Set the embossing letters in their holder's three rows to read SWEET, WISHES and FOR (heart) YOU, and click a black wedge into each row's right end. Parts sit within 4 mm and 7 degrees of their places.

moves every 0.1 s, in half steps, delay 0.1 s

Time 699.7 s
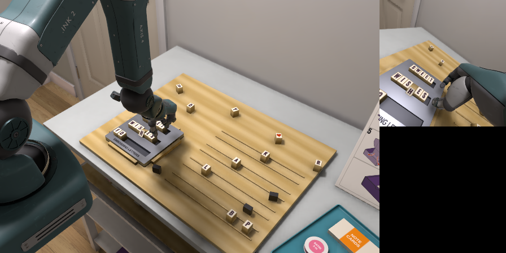C543 R481686446491599507566501575018t515523624i515570626m506543574e466547409

R630500470487496480500
R630500470487494480500
R630500470485494481500
R627502470485492481500
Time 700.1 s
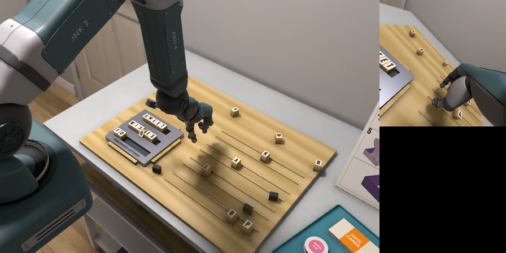C543 R509686440505600497563499577018t515523624i515570626m506543574e477549401

R627500470484490482500
R627500470484490482500
R627502470484488482500
R627502470482488484500
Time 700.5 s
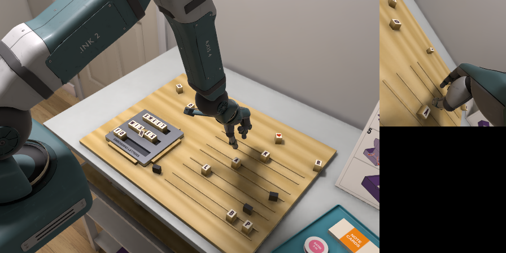C543 R537686434519597486558501582018t515523624i515570626m506543574e487554394

R626500472482486484500
R626500472482486484500
R626502472481484485500
R620504474481484485500
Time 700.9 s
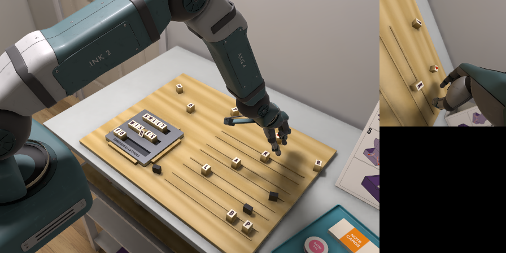C543 R564687428532592475549506587018t515523624i515570626m506543574e495564388

R592508479485488489500
R560510486490492492500
R531510493
R511510498497498497500
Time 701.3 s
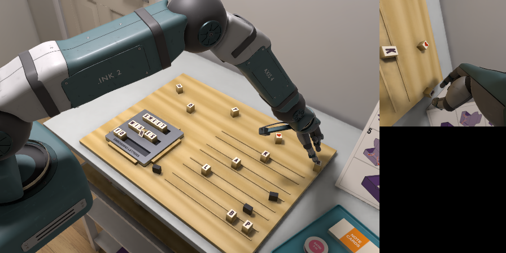C543 R582688424540586469543512590018t515523624i515570626m506543574e499573386

R500514500
R499514501
hold
hold
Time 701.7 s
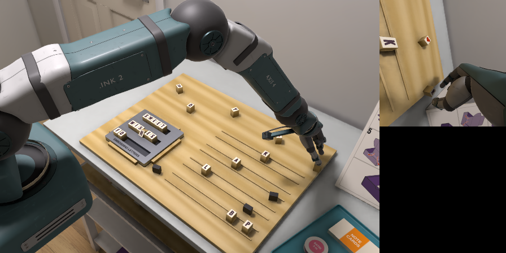C543 R583691424541586469542513590018t515523624i515570626m506543574e499576386

hold
hold
hold
R500510497
R499518496
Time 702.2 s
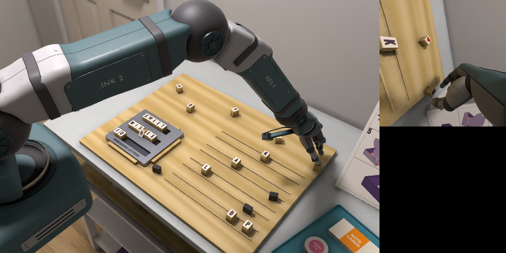C543 R583692424541586469542513590018t515523624i515570626m506543574e499576386

R500522497
R500520500
R500516500
R500512500
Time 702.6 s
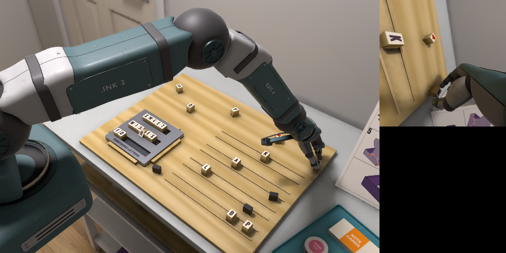C543 R583696423541586469542513590018t515523624i515570626m506543574e500580386

hold
hold
hold
Rt500505500i500493500
hold
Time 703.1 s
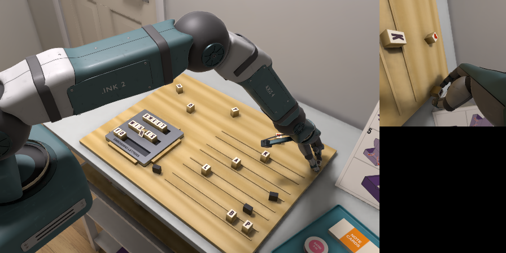C543 R583697423541586469542513590017t515524624i515569626m506543574e500580386

Rt500505500i500493499
Rt500505500i501492499
hold
Rt500502499i500497499
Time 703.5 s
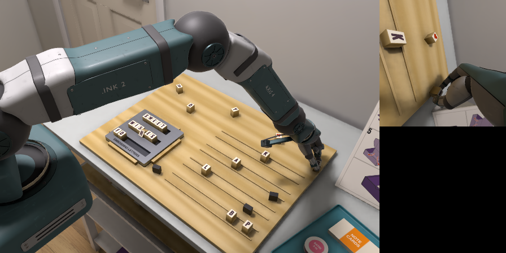C543 R583697423541586469542513590010t515528625i516562626m506543574e500580386

R500500500503504503500m500500498
R503502500507512510500m500500497
R506502500511522517500
R507502499514532525500
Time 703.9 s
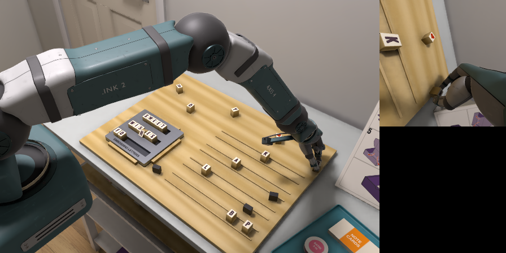C543 R583697423532590469549512586010t515528624i515562625m506543572e500582386

R506500497519540526500
R506500497519544523500
R506502497520544522500
R504502496520546519500
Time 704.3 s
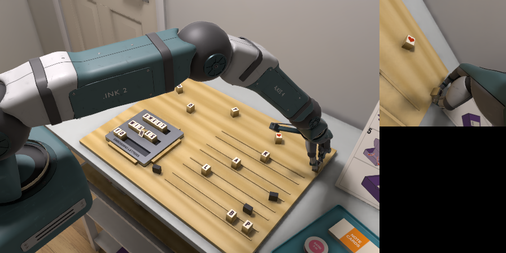C543 R583697423506597477572512569010t515528624i515562625m506543571e501585384

R504502496521544516500
R504502496519540512500
R503502494514532509500
R502502496511522506500
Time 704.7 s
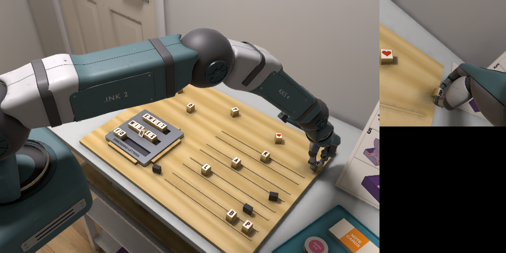C543 R584697423491599491588512546010t515528624i515562625m506543571e502587383

R501502499506512503500
R500502500
R500494500
R500476500
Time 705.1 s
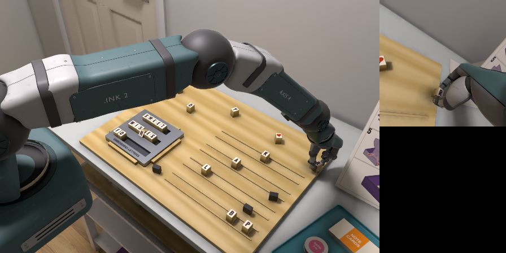C543 R584697423489599494590513542010t515528624i515562625m506543571e502586382

R499458501
R494444503t502503500i500499500m500500499
R484448504
R471462504501500501500
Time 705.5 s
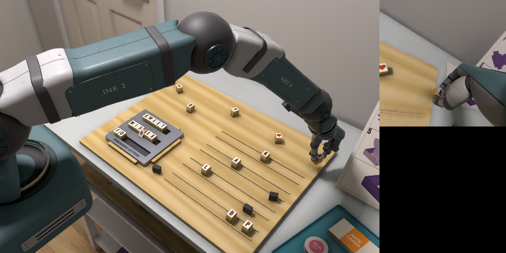C543 R582687423489599494590512542010t516528624i515563625m506543571e501576382

R444478510503500503500
R410490517504500504500
R384498522504498504500
R374498526505498506500t499502499i500497499
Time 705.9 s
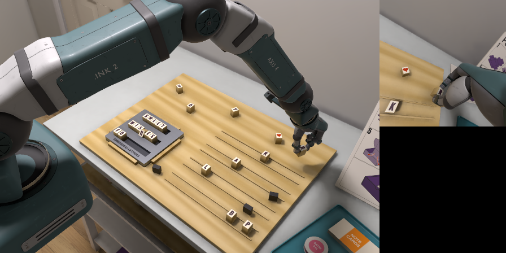C543 R564684426488599497589513543010t517528624i515563625m506543571e496562385

R370498527504496507500
R369500525504496507500
R367500527504494507500
R369500528504492507500
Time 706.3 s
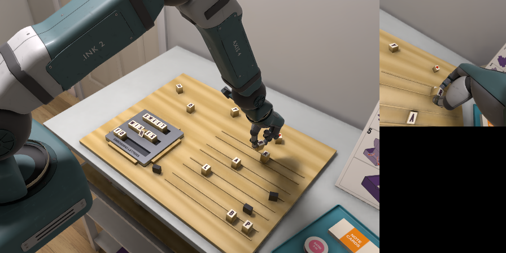C543 R536684432484599500587515546010t516528624i515562625m506543571e487551391

R369500528502492509500
R369498528502490509500
R367498529503488506500
R366500531503486506500
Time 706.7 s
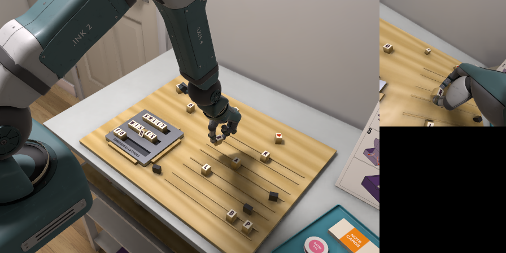C543 R508683437479598500583517553010t516528624i515562625m506543571e476544398

R367500530502486509500
R367500529502484509500
R366498531501482507500
R364498529501480507500
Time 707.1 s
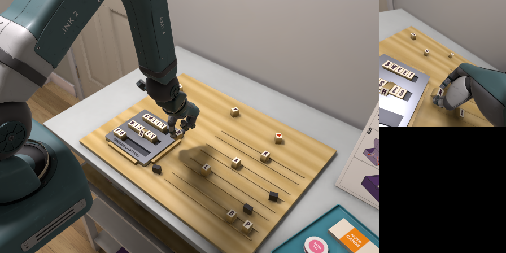C543 R480683442475597499575520563010t516528624i515562625m506543571e463541406

R366500531501480507500
R368502531501480507500
R393508525500484506500
R430514515498490504500
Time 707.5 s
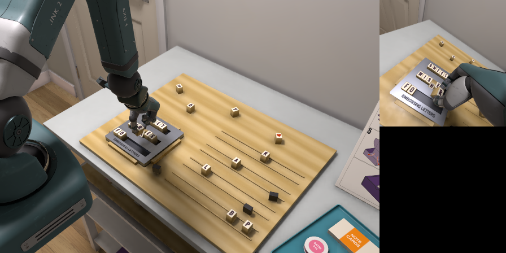C543 R454684447471595495564523573010t516528624i515562625m506543571e449541413

R464522508500494503500
R486528505
R494528503
R499524501
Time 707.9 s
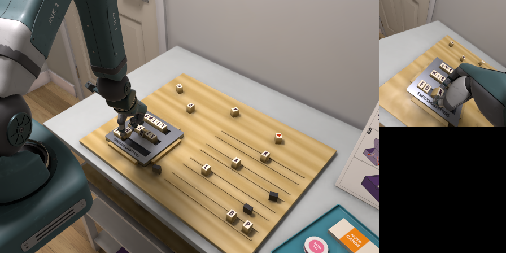C543 R450689448470595494562524574010t516528624i515562625m506543571e447545417

R500516500
R500506500
hold
hold
hold
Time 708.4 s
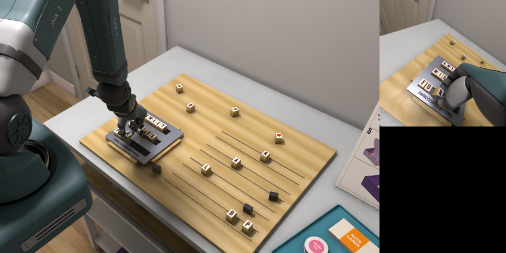C543 R450691448470595494562524574010t516528624i515562625m506543571e447547418

hold
R501502501503506503500
R503506506503512506500
R504510507501510504500
R504512504503504500500
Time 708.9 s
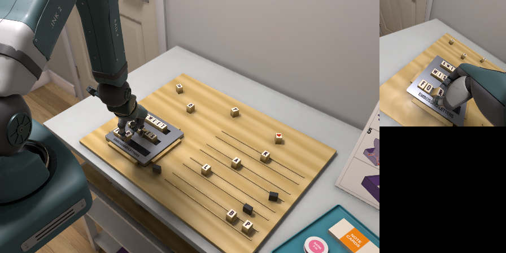C543 R450692449467595497566525571010t516528624i515562625m506543571e448549419

R501512499513500496500
R496510493523500493500
R492508494522502494500
R492508500516502496500
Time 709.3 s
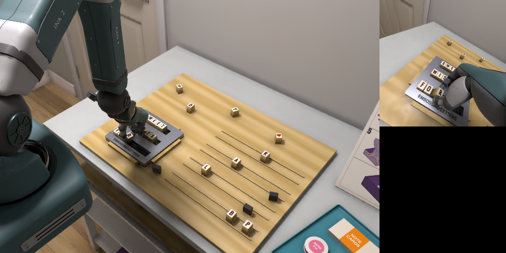C543 R450694449470595508567515573010t516528624i515562625m506543571e448554421

R493506504510500499500
R493504504
R491502505
R493504507501500501500
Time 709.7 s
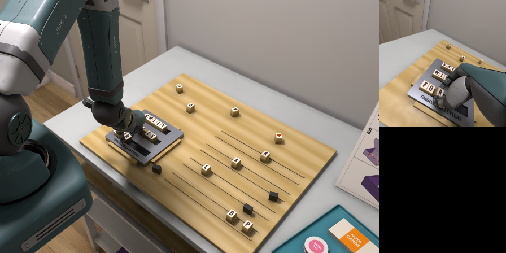C543 R448695450471595514567510573010t516528624i515562625m506543571e447556423

hold
R499500501
hold
hold
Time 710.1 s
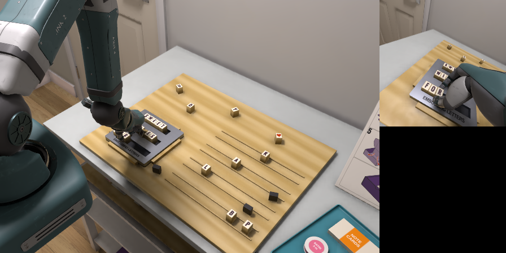C543 R448696451471594514567510573010t516528624i515562625m506543571e447556423

Rt499503500
Rt500501500i500499500
Rt500499500i500501500
Rt501498500i500503500
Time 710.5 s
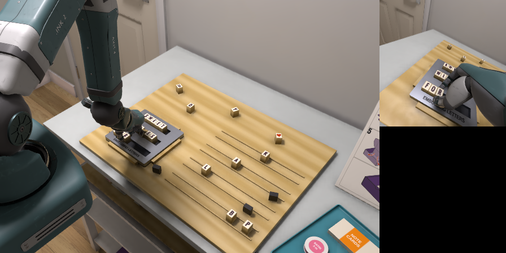C543 R447696451471594514567510573010t515528624i515562625m506543571e447556423

Rt501496500i500505500
Rt500496500i500504500
Rt500499500
hold
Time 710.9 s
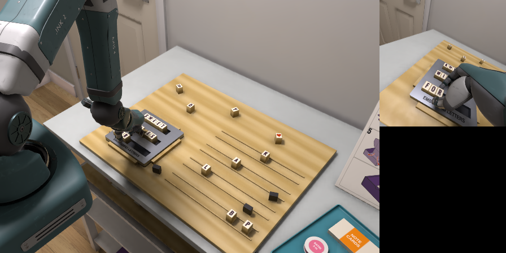C543 R447696451471594514567510573016t516524624i516565625m506543571e447556423

Ri499502500
R500488500
R500466500
R503458500i500502500m500500501
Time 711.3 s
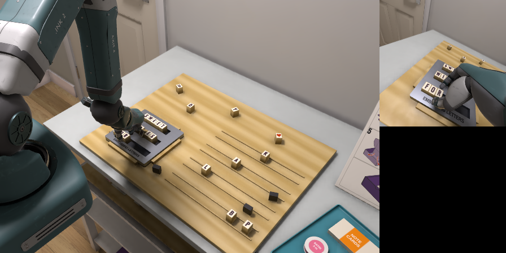C543 R447693451471594514567510573016t516525624i515567625m506543571e447553422

R510462499500498497500t499499500m500500502
R527474500499496493500i500502500
R547484501498494489500m500500502
R576490501495490480500m500500502
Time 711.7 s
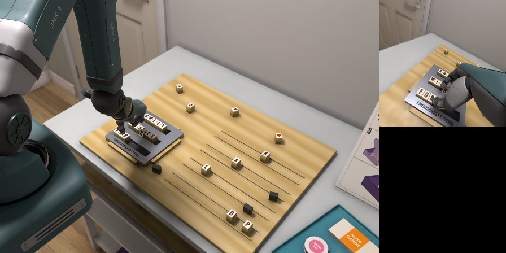C543 R453686451475596513566507575018t515524624i515569625m506543573e449547418

R606496500494484470500
R623500501493480466500
R629502501490480466500
R630500500487478465500
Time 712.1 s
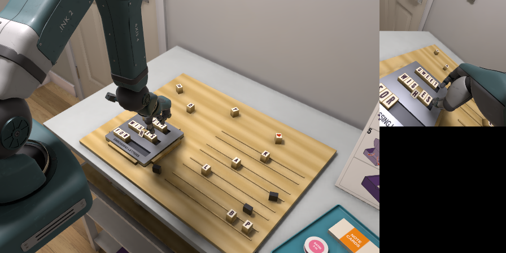C543 R478686451497600505556497583018t515524624i515570625m506543574e461547412

R629500499486478464500
R627502500485476465500
R627502500483476464500
R629500499482474465500
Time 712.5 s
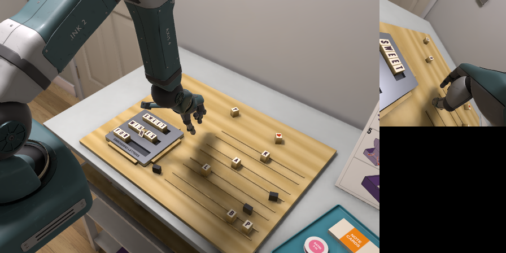C543 R506686452523597496539495592018t515524624i515570625m506543574e472551407

R628502497479474465500
R628502497479474465500
R626504499479474465500
R626504499476472465500
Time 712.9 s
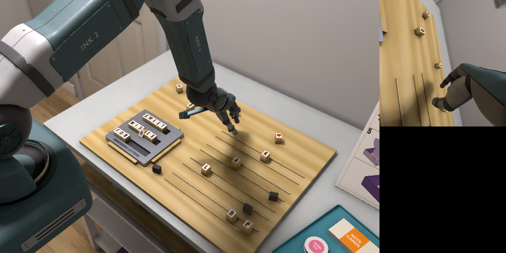C543 R535687451548587488520503598018t515524624i515570625m506543574e481558403

R626504499475472466500
R605508499479478471500
R572512499485484481500
R540514499492490488500
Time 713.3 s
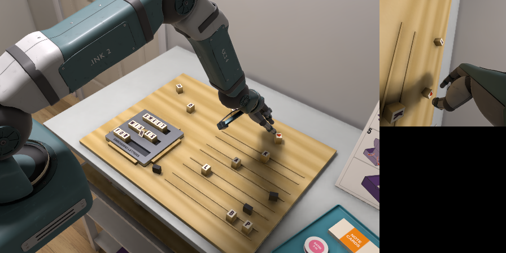C543 R558688451566573484505516599018t515524624i515570625m506543574e488568401

R516512499497496494500
R503512500
R500516500500500500500
R499514499
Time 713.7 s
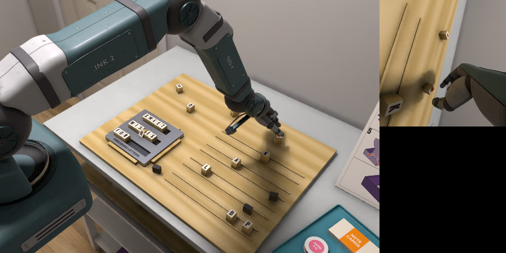C543 R560691451569571485504518598018t515524624i515570625m506543574e489572401

hold
hold
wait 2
R500508500
R501514499
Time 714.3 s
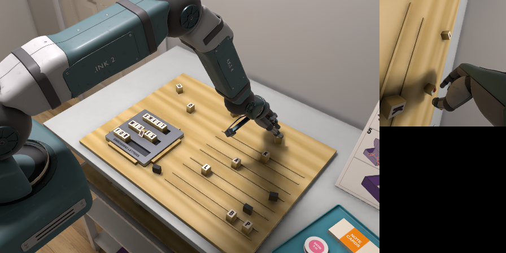C543 R560692451569571485504518598018t515524624i515570625m506543574e489573401

R501520499501502501500
R501520499
R500518500500500500500
R500512500
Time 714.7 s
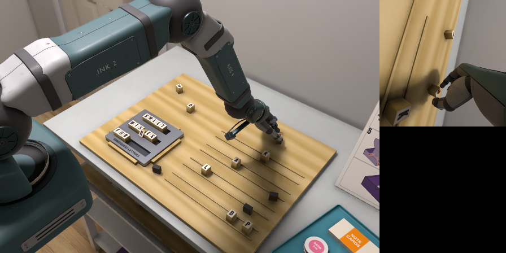C543 R560696451568572484505517598018t515524624i515570625m506543574e490577401

hold
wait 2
Rt500505500i500496500
hold
Rt500505500
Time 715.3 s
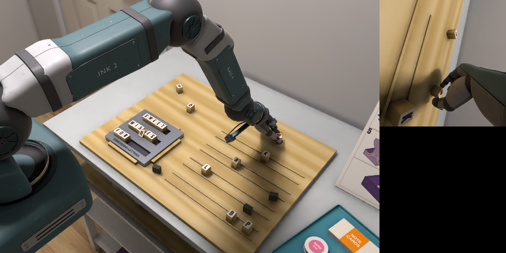C543 R560697451568571484504517598015t515526624i515568625m506543574e490577401

Rt500504500i500496500
Rt500504500i500496500
Rt500504500i500496500
Rt500501500i500499500
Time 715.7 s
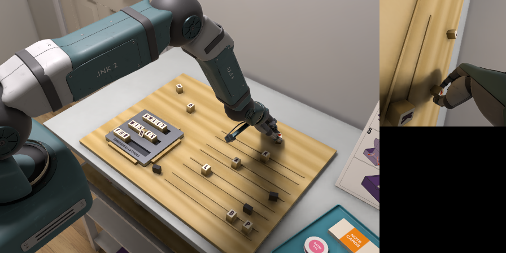C543 R560697451568571484504517598009t515530625i515565626m506543574e490577401

Rt500501499i500498499m500500499
R500502500500502506500t500504499i500496499m500500498
R501502501501508513500m500500497
R504500502502516520500
R506500500503522527500
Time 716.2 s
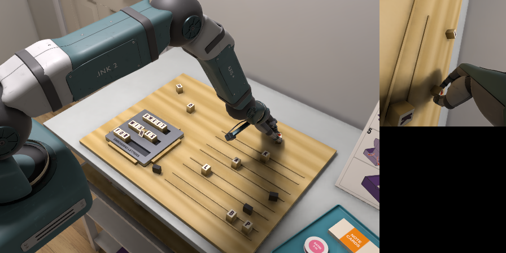C543 R560697451563576482508517598009t514530624i515564625m506543572e490577401

R507500502504528531500
R507500502506534533500
R507502502507536531500
R507502502507536529500
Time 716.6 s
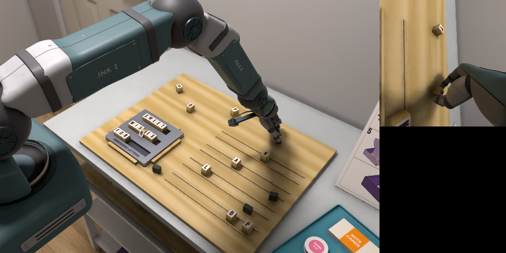C543 R561697451539588474525517595009t514530625i515564625m506543571e491579400

R506502500510538526500
R507502499512540525500
R506504497512540522500
R506504497512540519500t502504499m500500499
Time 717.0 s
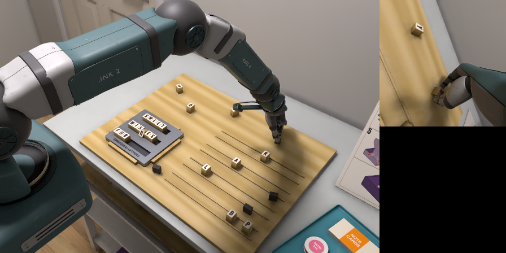C543 R561697451513595473548517586009t514530625i515564625m506543571e492582399

R506504497512540516500
R504504496512536513500
R503504497509528510500
R501504499507518507500
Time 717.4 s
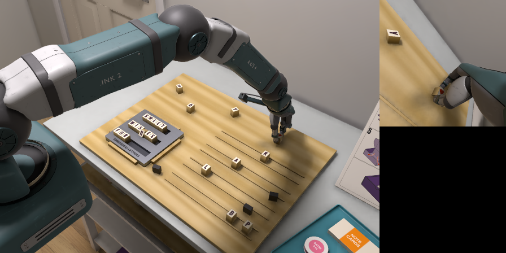C543 R561698451496598481568517571009t515530624i515564625m507543570e493584398

R501504499504510504500
R500504497501504501500
hold
hold
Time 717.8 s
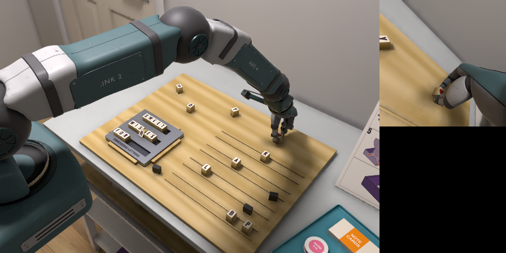C543 R561698451492598484573517567009t515530624i515564625m507543570e493584398

R500504500
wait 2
Rt501503500i500498500
Rt500501500i500499500
Rt500499500i500501500
Rt500497500i500503500
Rt500495500i500505500
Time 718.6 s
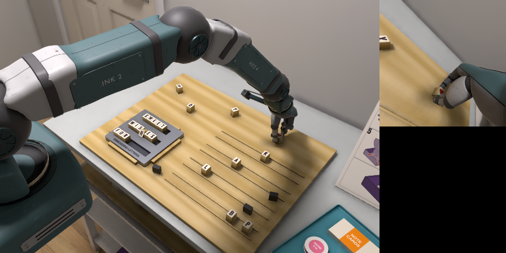C543 R561698451492598483573517567011t515528625i515565625m507543570e493584398

hold
Rm500500502
hold
Ri500501500m500500502
Rm500500502
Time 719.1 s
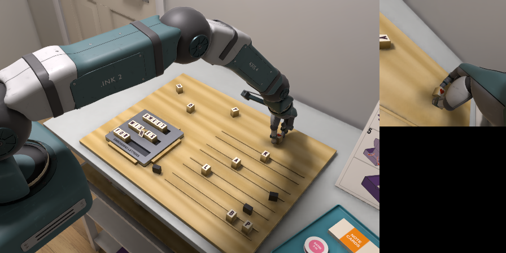C543 R561698451492598483572517567017t515524625i515569625m507543572e493584398

R500496500m500500502
R500480500
R500466500
R497464500500496497500
